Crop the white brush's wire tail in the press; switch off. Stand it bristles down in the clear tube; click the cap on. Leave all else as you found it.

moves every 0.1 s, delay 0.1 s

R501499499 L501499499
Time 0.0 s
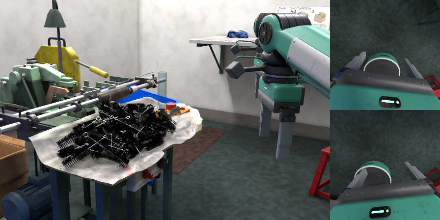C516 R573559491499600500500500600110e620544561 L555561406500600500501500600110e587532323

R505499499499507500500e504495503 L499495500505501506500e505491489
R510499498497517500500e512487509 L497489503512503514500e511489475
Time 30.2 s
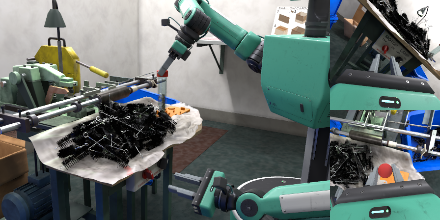C516 R496548547443582504507500600039e525485636 L507607455412500548541449575030e637573401

R501497501
hold
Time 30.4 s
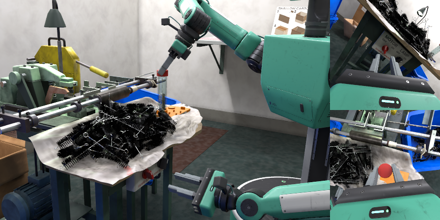C516 R496547547443582504507500600039e525485636 L507607455412500548542449575030e637573401

hold
hold
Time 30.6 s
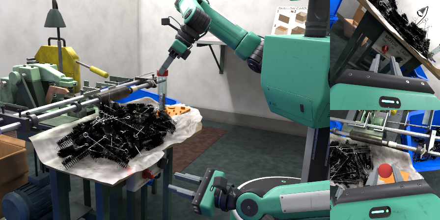C516 R496547547443582504507500600039e525485636 L507607455412500548542449575030e637573401

R501500501
R501501501500500500526
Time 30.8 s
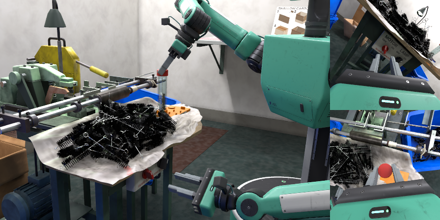C516 R496547547443582504507500600039e525485636 L507607455412500548542449575030e637573401

hold
hold
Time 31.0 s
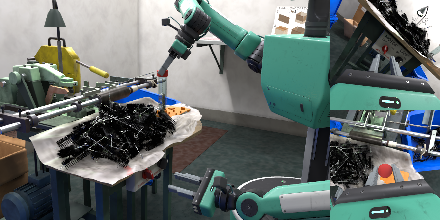C516 R496547547443582504507500600050e525485636 L507607455412500548542449575030e637573401

hold
R502498501
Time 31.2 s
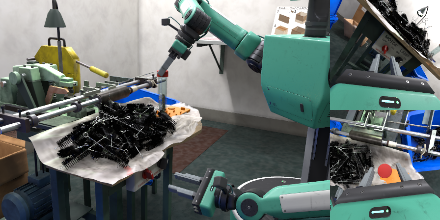C516 R496547547443582504507500600065e525485636 L507607455412500548542449575030e637573401

R506492500e504494498
R511484500
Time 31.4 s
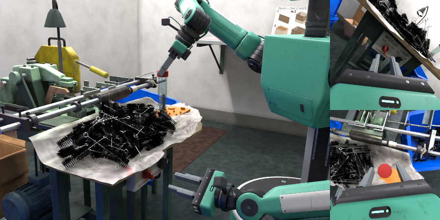C516 R496547547443582504507500600065e525485636 L507607455412500548542449575030e637573401

R515477500
R516474500
